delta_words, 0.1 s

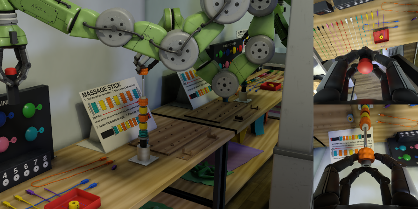R -63 285 1531, -48 79 39, -63 1 -78, 35, tips 18 -25 146, 18 26 146, -18 4 146, -18 -7 146. L -392 225 1008, 0 100 1, 74 0 67, 0, tips 18 7 146, 18 -7 146, -18 -9 145, -18 5 145. Base. Camera 1414, 0 28 96, 100 0 0

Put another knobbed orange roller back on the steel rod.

R down 8 away 1 close 15t500509497i500486496m500486493r500513494 L right 0t499490495i506515492m506514493r504485492 B500500500
